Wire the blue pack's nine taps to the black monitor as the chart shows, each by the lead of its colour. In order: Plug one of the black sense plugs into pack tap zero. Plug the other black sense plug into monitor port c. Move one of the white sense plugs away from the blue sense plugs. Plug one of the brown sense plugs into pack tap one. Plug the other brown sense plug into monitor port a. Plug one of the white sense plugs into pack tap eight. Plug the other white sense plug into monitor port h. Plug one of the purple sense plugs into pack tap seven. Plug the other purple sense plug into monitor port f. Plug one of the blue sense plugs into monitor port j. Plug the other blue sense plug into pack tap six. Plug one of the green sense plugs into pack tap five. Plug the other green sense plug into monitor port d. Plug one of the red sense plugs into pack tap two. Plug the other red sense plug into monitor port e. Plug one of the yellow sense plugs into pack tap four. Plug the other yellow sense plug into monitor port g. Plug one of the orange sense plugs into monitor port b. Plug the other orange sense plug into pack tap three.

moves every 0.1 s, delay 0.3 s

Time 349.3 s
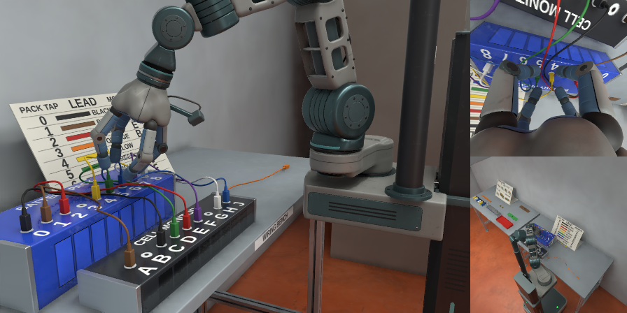C513 R447545439460592505427472437051t500464658i535500658m500534658r465500658e535464461

R495480548515482491500
R496488551514483490500
R495495553514483490500
R495499555514484490500
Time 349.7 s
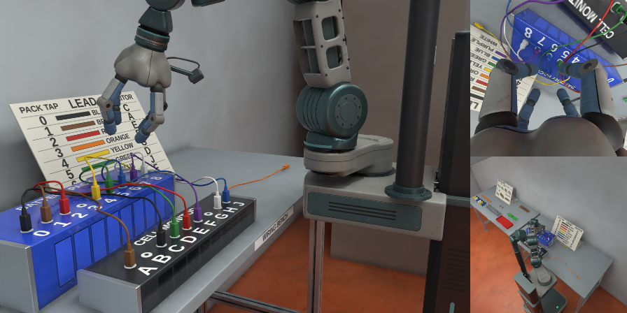C513 R446531455467593514442491419057t500462657i539500658m500538658r462500657e536463465

R496501555513484490500
R497502555513484489500e482504507
R497503555513484489500
R497505553513484488500
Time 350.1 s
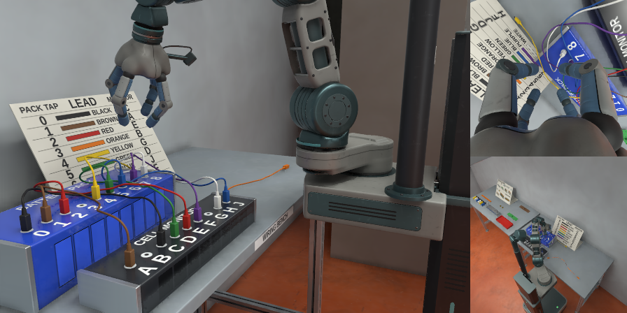C513 R445529478476594525465515408057t500462657i539500658m500538658r462500657e529463470

R497509553514483487500
R497516551514483485500
R497525544514483483500
R496534537514483482500
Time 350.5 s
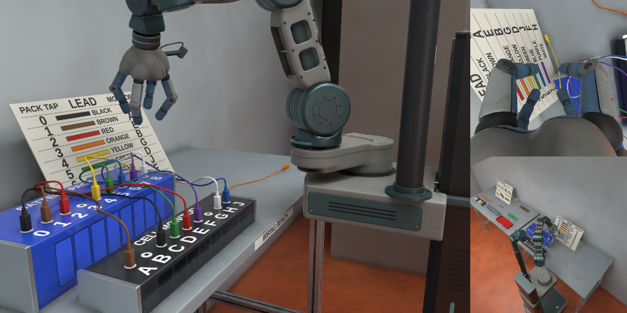C513 R444530501484592536492536407057t500462657i539500658m500538658r462500657e522465474

R497542530514483481500
R498547524514483481500
R499549520513484481500
R499549517511485482500
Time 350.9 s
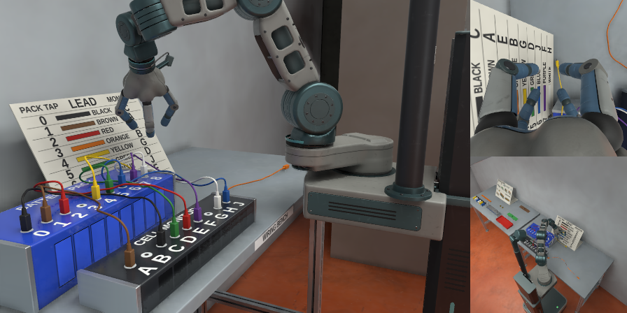C513 R443542519496586552527551418057t500462657i539500658m500538658r462500657e510469479

R500546514509487485500
R501541511507490489500
R501533506505493493500
R501525504503496496500
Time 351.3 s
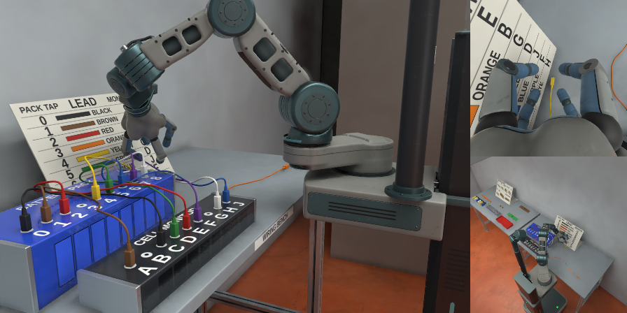C513 R443562528505575566558551437057t500462657i539500658m500538658r462500657e496478478

R500517503501498498500
R500510502
R500505500500499500500
hold
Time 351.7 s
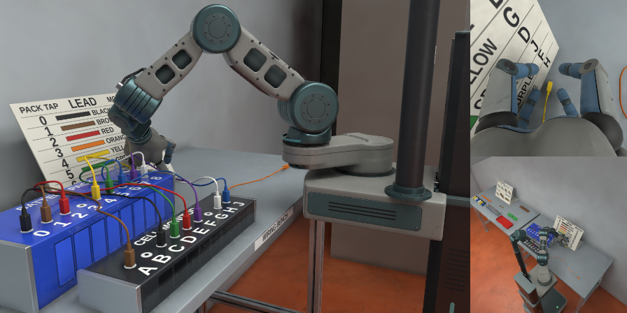C513 R444575531507570571568549446057t500462657i539500658m500538658r462500657e488486477

hold
hold
Rt500501500i498500500m500498500r501500500
R500501500500501500500t500512500i487500500m500487500r511500500
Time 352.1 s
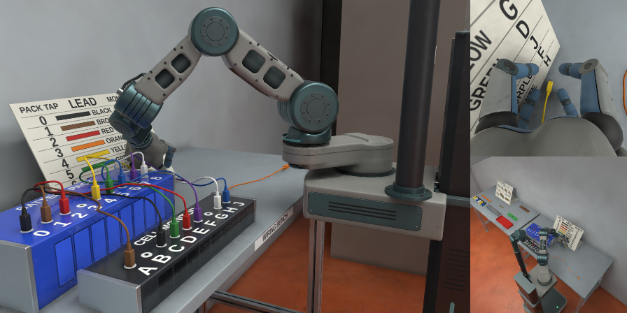C513 R443577531506570571569549447057t500462657i539500658m500538658r462500657e487488477

R501503500
R501504500500501500500t500511500i489500499m500492499r511500500
R501504500500501500500m500495499r505500500
R501503500t500501500i497500499m500497499r501500500
R501503501500501500500t500504498i492500497m500491497r506500497
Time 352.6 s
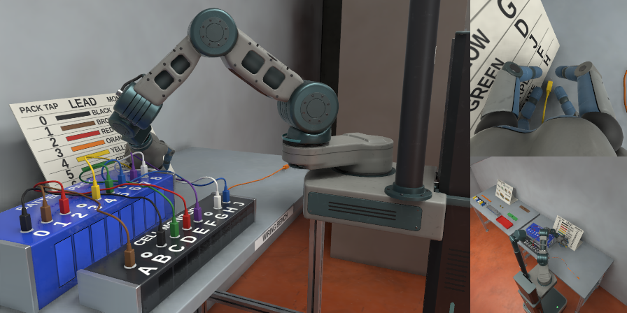C513 R444578531507570571569549446037t500472658i529500658m500528658r470500657e487488477

R501504501t500500499i499500500m500499500r502500500
R501505500500501500500t500500501
R501507500t500498501
R501509500i502500501m500502501r499500501
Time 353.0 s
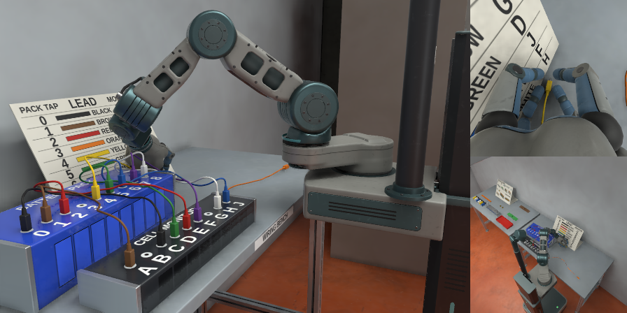C513 R444579531508570571568549445027t500476657i523500656m500523656r475500656e486489477

R500510500
R500510500t500505500i496500500m500496500r505500500
R500507500i496500500
R500505500500500500500i495500500m500496501r503500501
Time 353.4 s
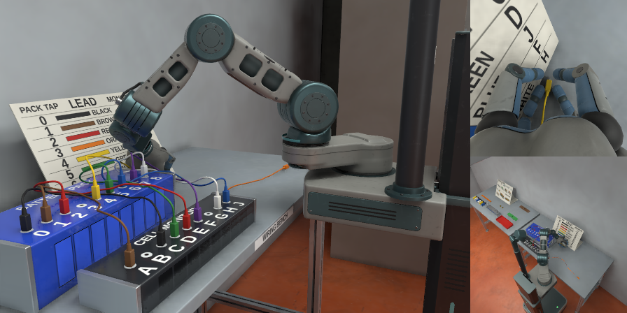C513 R444583531508570571567549444030t500475657i524500657m500525657r475500657e485491477

R500504501t500505500i496500500m500502501r498500501
Rt500505500i496500500r497500501
Rt500505500i496500500
R500503501t500505500i496500500
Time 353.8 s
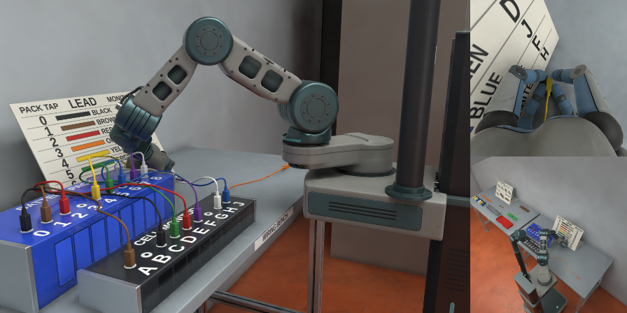C513 R444585531508569571567549445021t500480657i521500657m500520657r481500657e484492477

Rt500505500i496500500
Rt500505500i495500500
Rt500505500i495500500
Rt500505500i495500500
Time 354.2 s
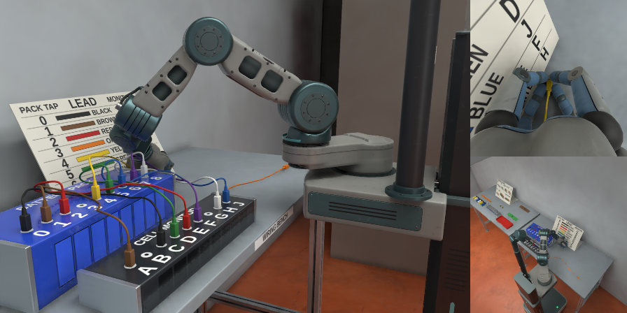C513 R444585531508570571567549444015t500486658i516500657m500520656r481500656e484492477

Rt500505500i495500500
Ri494500499
R500502501t500503499i495500499m500502501r498500501
Rt500508495i489500494m500494497r506500497
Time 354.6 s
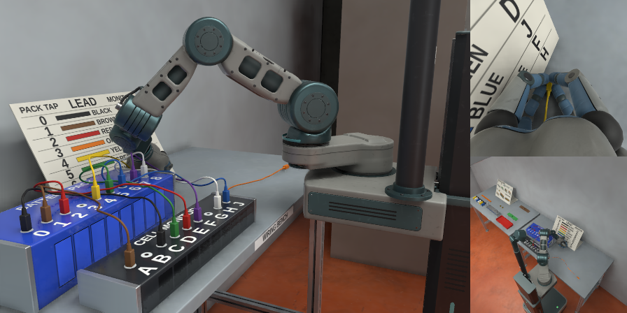C513 R444585531508570571567549444010t500490658i513500658m500520656r481500656e484492477

Rt500515490i478500486m500482491r517500491
Rt500522485i468500476m500472483r528500483
R500499501t500523484i467500474m500471481r529500481
R500495501t500519488i471500480m500476486r524500486
R500490500i471500479m500476485r524500485
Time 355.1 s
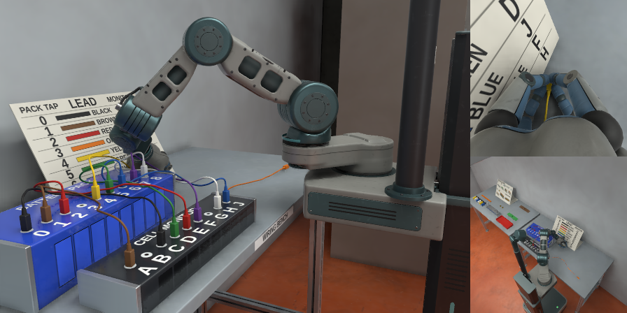C513 R444585531508570571567549444006t500493657i511500658m500518655r483500655e484492477

R500486500t500519488i470500479m500475485e506495497
R500484500t500520487i470500478m500474484r525500484
R500485500i469500478r526500484
R499490500t500520486i469500477m500473483r526500483
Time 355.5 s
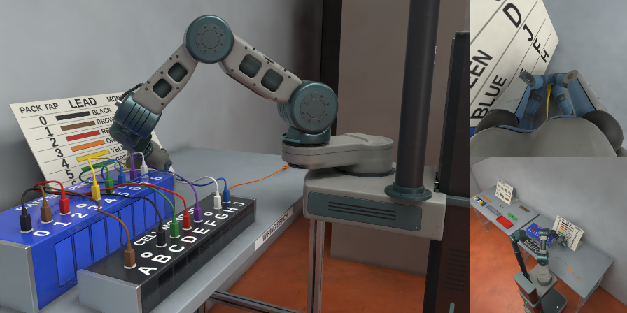C513 R444582532508570571567549444005t500494657i510500658m500518655r483500655e485491477

Rt500521486i468500476r527500483
hold
Ri467500475m500472482r528500482
R501499501
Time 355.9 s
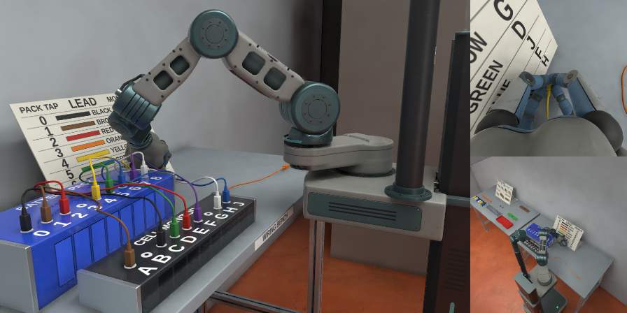C513 R444577531508570571567549444004t500494657i510500658m500518655r483500655e487489477

R502496499500501501500
R503490496
R506479492499502503500
R509468488497504506500
R511458486496507510500
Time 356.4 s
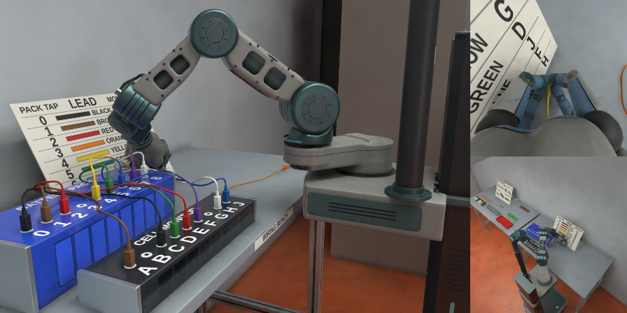C513 R444577531508570571567549444004t500494657i510500658m500518655r484500655e488488477

R512453485495510514500
R512451483493512517500
R511450481492513518500
R511450479492513519500
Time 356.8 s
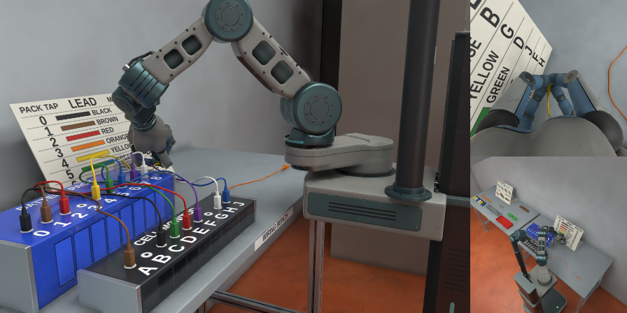C513 R448564526506573568559553439004t500494657i510500658m500518655r484500655e497479475

R510451477492513520500
R510451476492513520500e540486494
R510452475491513520500
R511454471491513521500
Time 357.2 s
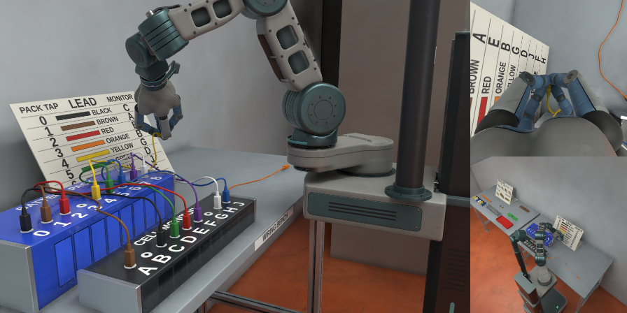C513 R452543518496580560532558425004t500494657i510500658m500518655r484500655e515467476

R512458469490513521500
R514463465490513520500
R515469460490513519500
R516478455490514518500e528499487
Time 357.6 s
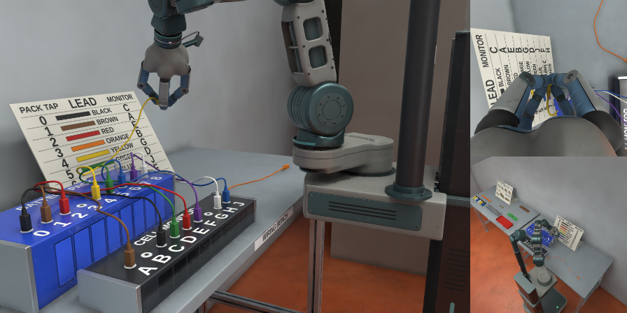C513 R456522507481584551499552415004t500494657i510500658m500518655r484500655e532462474

R516487452489515517500e527500483
R516498451490516516500
R516508451490517515500
R515519454491519512500
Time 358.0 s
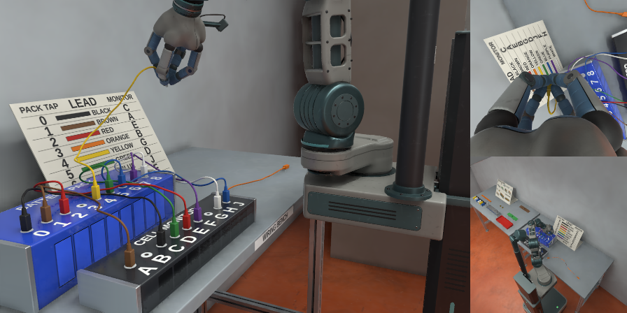C513 R462509490465583544469534411004t500494657i510500658m500518655r484500655e545461470

R514527457493519510500
R513534461494519509500
R514539465495519509500
R514543471495518509500
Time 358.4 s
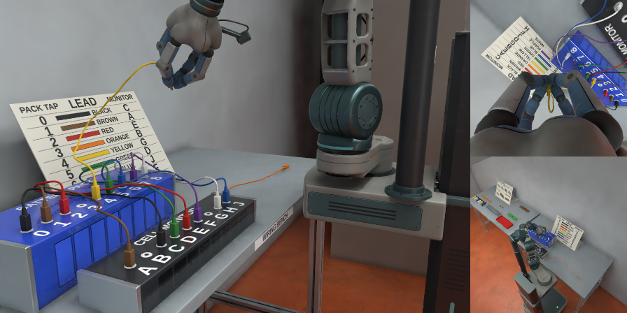C513 R469511469458581542442511420004t500494657i510500658m500518655r484500655e553461464

R514545476495516510500
R515546484493515511500
R517546491492514512500m501472482
R518544496491511513500m501472482
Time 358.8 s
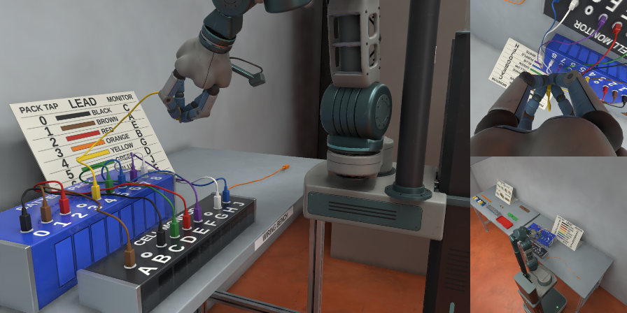C513 R474528454459578548421497439004t500494657i510500658m500518655r484500655e552462454

R519542498490507513500m501472482
R518537499491503510500m501472482
R515532499492501507500m501472482
R510525499494500505500m501472482
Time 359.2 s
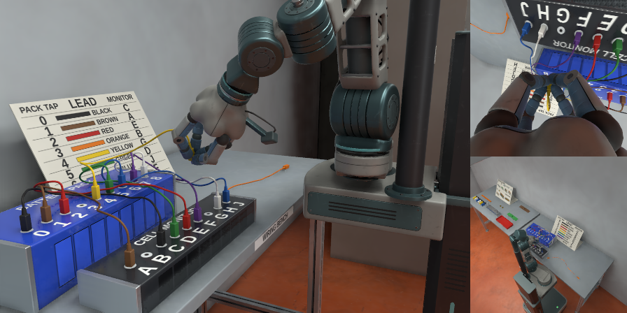C513 R481548449456575549413477457004t500494657i510500658m500518655r484500655e555463449

R507518499496499503500m501472482e505502494
R504511499497499502500m501472482r527501483
R503506500m501472482r527501483
R501502501499500500500m501472482r527501483
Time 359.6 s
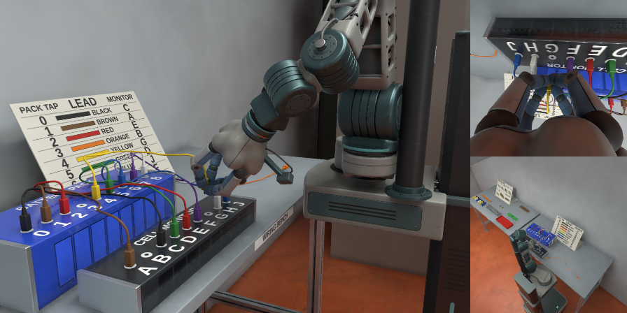C513 R487562448448574543416462463004t500494657i510500658m500518655r484500655e558464446

R500501500m501472482r527501483
Rm501472482r527501483
Rm501472482r527501483
Rm501472482r527501483
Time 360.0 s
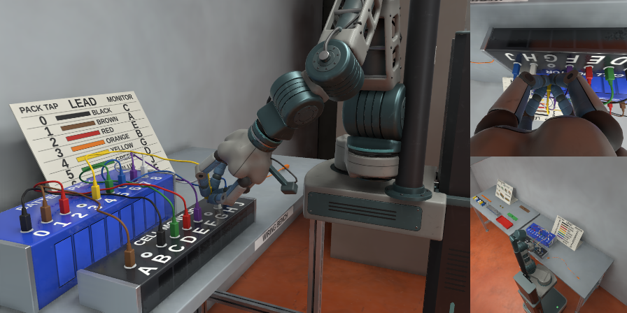C513 R488565448446574540417459463004t500494657i510500658m500518655r484500655e559464445

R500502501m501472482r527501483
R500504500499500499500m501472482r527501483
R500505500499500498500m501472482r527501483
R500505500499500498500m501472482r527501483
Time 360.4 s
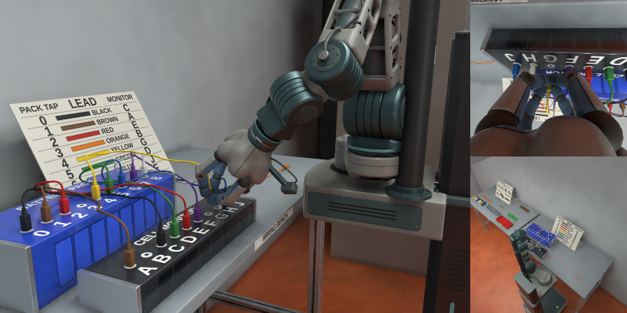C513 R488565447446574540416459463004t500494657i510500658m500518655r484500655e558464445

R500506500499500498500m501472482r527501483e500502497
R499506500m501472482r527501483
R500505500m501472482r527501483
R500505501m501472482r527501483
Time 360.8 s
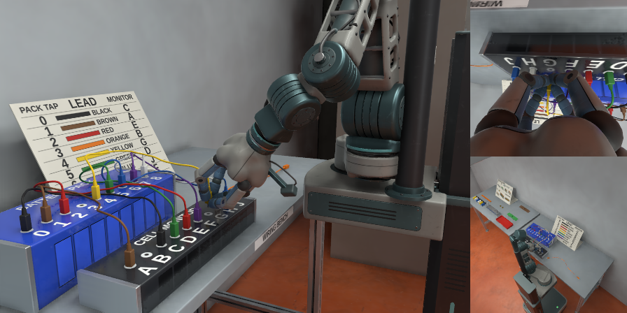C513 R488568447448576539415461464004t500494657i510500658m500518655r484500655e557464445

R500505501m501472482r527501483
R500504500m501472482r527501483
R500503500m501472482r527501483
R500502500m501472482r527501483
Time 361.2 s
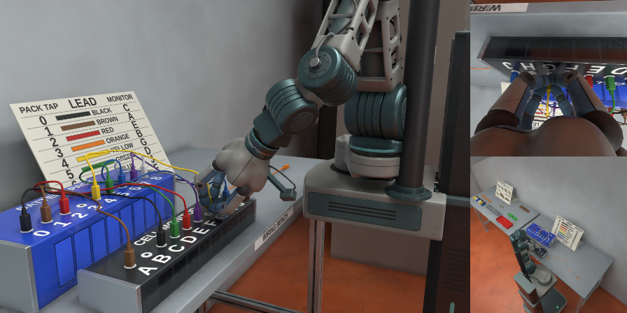C513 R488570447449576539415461464004t500494657i510500658m500518655r484500655e557465443

R500503501499500499500r527500482
R500503501498500496500
R500503502497500493500
R500504502496500490500
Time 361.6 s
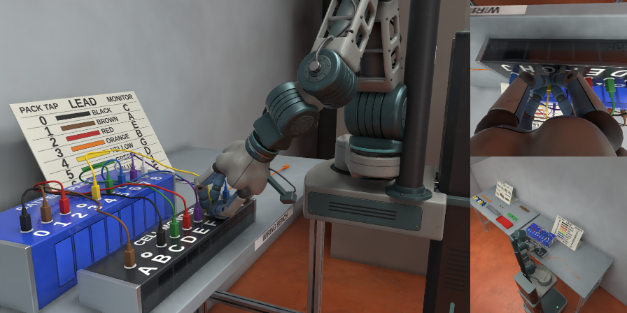C513 R488571447448576539415461464004t500494657i510500658m500518655r484500655e556466442

R500506501494500487500
R500507501494500486500
R500500500501500501500i468500476
hold
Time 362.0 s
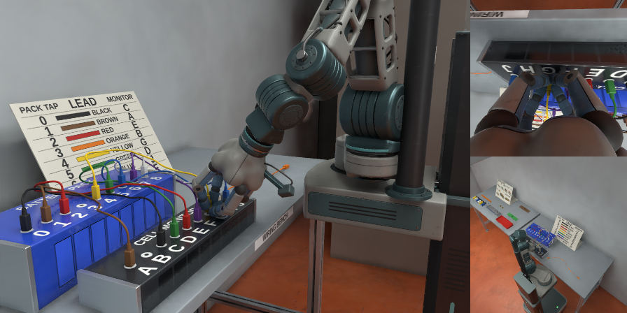C513 R488572447456583535412468466004t500494657i510500657m500518655r484500655e555464446

hold
hold
hold
R500500500500500500500
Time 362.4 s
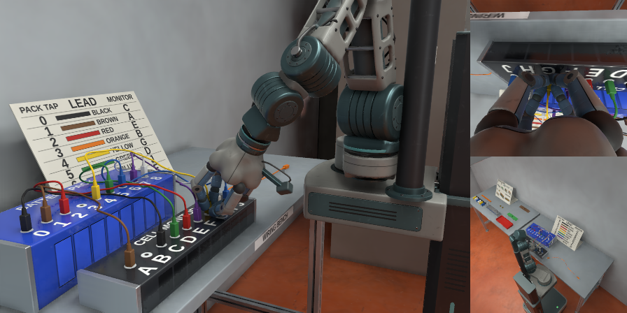C513 R488572447457584534411468466005t500494657i510500657m500518655r484500655e554464448

hold
R500498500
R500496500
R501496500501500502500
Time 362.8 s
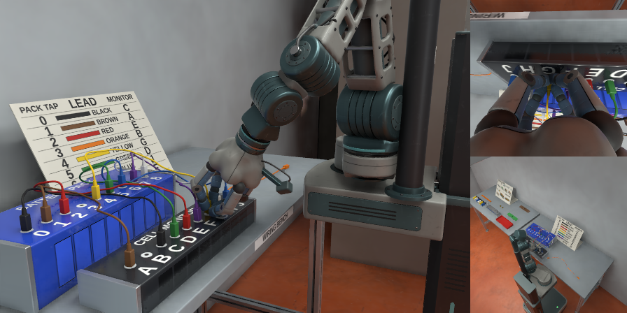C513 R488572447457584534411469466005t500494657i510500657m500518655r484500655e554464448

R501500500500500500500t500521486
R501501500
hold
hold
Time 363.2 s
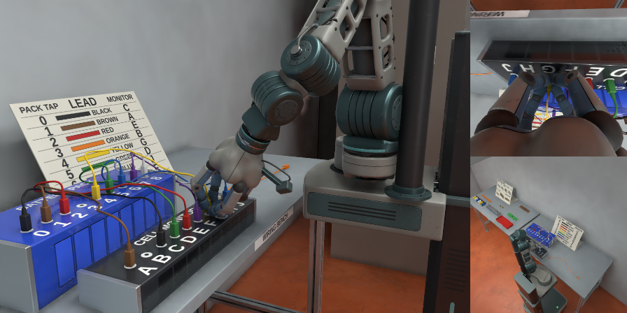C513 R488571447457583534412468466004t500494656i510500657m500518655r484500655e555464448

hold
hold
hold
R501498500
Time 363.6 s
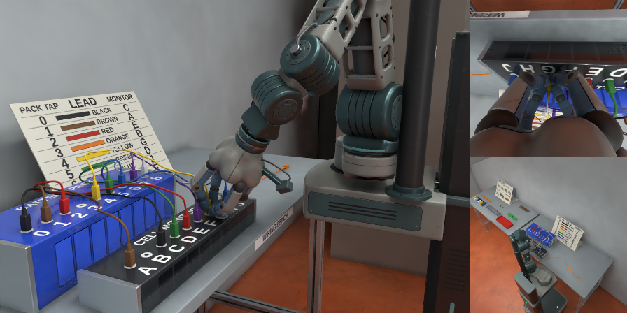C513 R488571447457584534411468466004t500494656i510500657m500518655r484500655e555464448

R500498501501500501500
R499501501503500506500
R498503501504500509500
R498504501504500508500
R498504502
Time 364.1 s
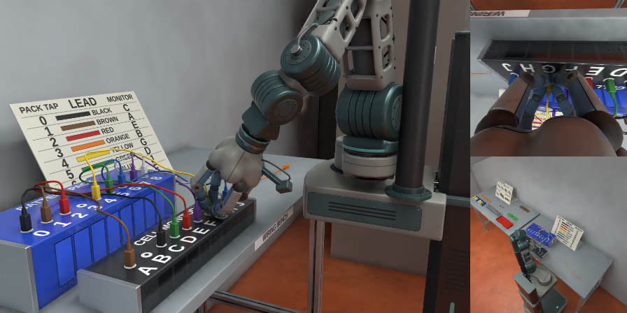C513 R487571448456583535412467466004t500494656i510500657m500518655r484500655e555464448

R499500500499500498500
hold
hold
hold
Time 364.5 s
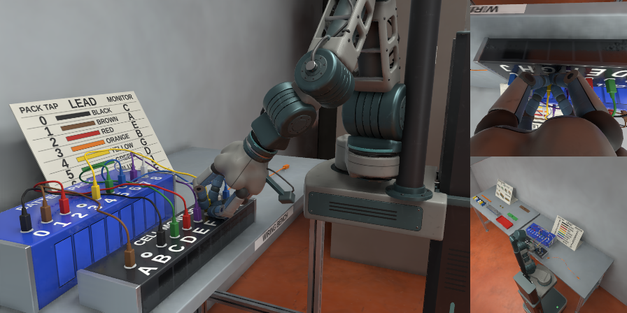C513 R488572447449577538415462464004t500494656i510500657m500518655r484500655e555466443

R499500501
hold
R499499501
R499497501
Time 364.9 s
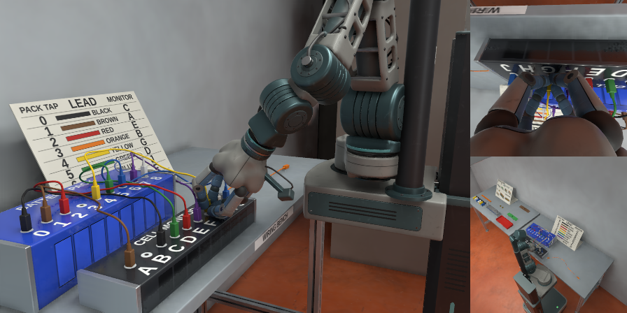C513 R487572447451579537414463464004t500494656i510500657m500518655r484500655e555465444

R500497501
R501499502501500502500
R503501502501500503500
R503503502501500503500
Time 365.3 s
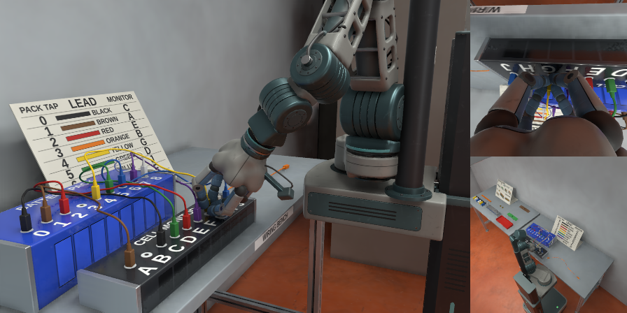C513 R487571448451579537414463464004t500494656i510500657m500518655r484500655e555465445

R502504503e502503494
R501505503501501499500e501503495
R500499500500500500500e498499502
Re498498503
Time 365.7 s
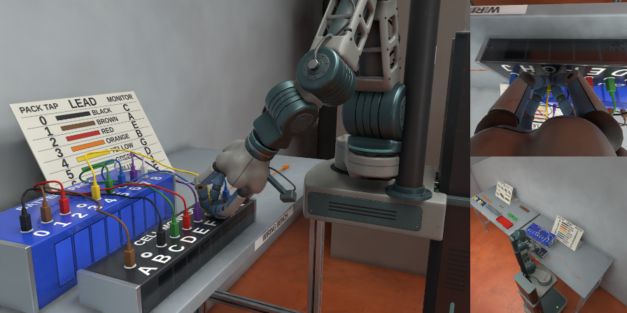C513 R488571448448577537416460464004t500495656i510500657m500518655r484500655e556465444

hold
hold
R500500501
hold
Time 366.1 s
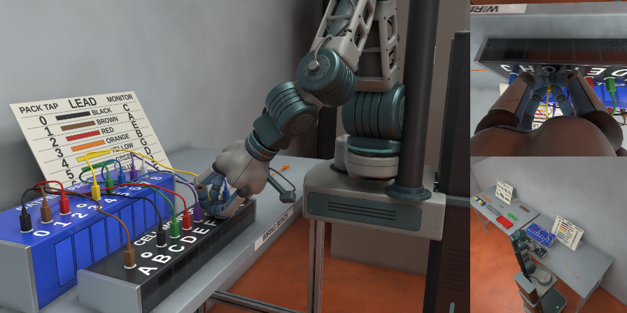C513 R488571448448577537416460464004t500495656i510500657m500518655r484500655e556465444

hold
R500497501
R500495501
R500496500
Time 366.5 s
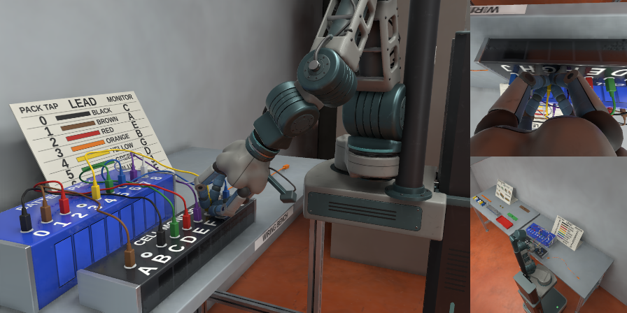C513 R488571448448577537416460464004t500495656i510500657m500518655r484500655e556465444

R501501498501500501500
R501504497e502504491
R500504498e503504492
R500503500e502503496
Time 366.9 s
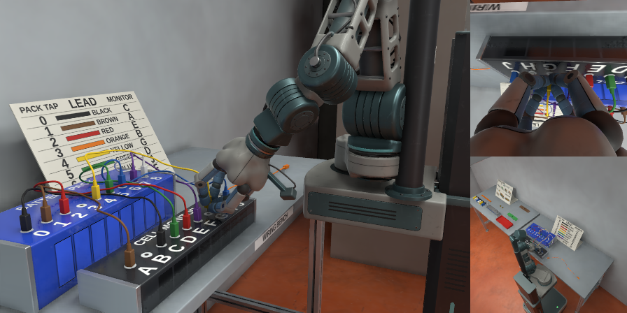C513 R488570448448577537416460464004t500495656i510500657m500518655r484500655e557465444

R500503500499500499500
R500503500498500497500
R500503500497500494500
R499504501496500491500
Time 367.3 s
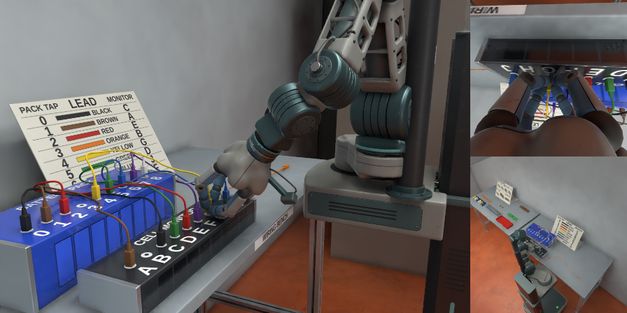C513 R488571447447576538416460464004t500495656i510500657m500518655r484500655e557466442

R499505501494500488500
R499507501494499487500
R500509500494499487500
R500500500501500503500
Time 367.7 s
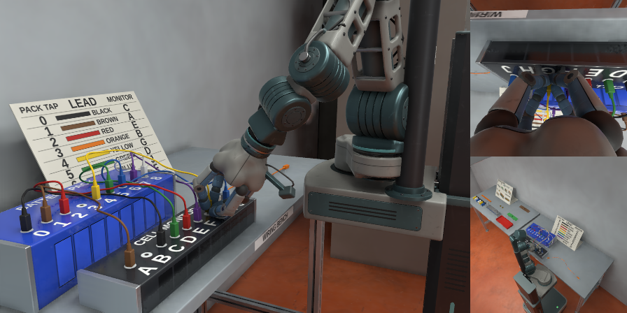C513 R488572447454582534413466466004t500495656i510500657m500518655r484500655e557465445

R501500499
hold
hold
hold
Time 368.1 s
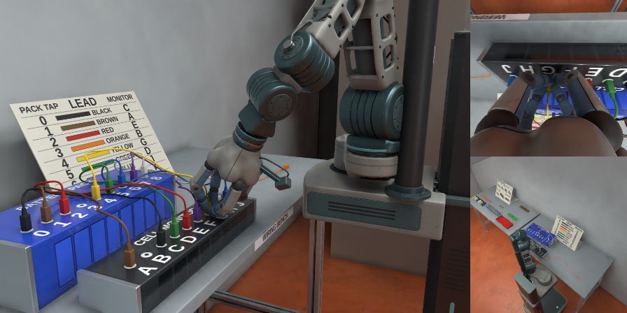C513 R488572447458585532411468466004t500495656i510500657m500518655r484500655e556464449

hold
R500501500499500498500
R499503500497500493500
R499504500495500488500
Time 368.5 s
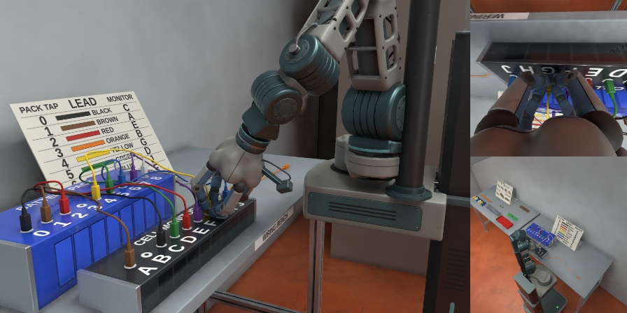C513 R488572447457585532411468466004t500495656i510500657m500518655r484500655e556464448

R500505499493500486500
R501506499493500487500
R501507499496499491500
R500500500501500501500
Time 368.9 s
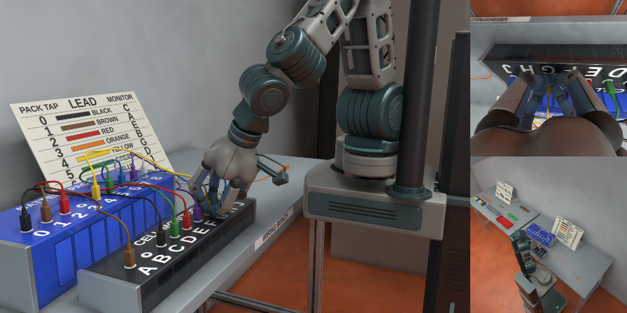C513 R488572447467590528408476468004t500495656i510500657m500518655r484500655e554463450

R500500499
hold
hold
hold
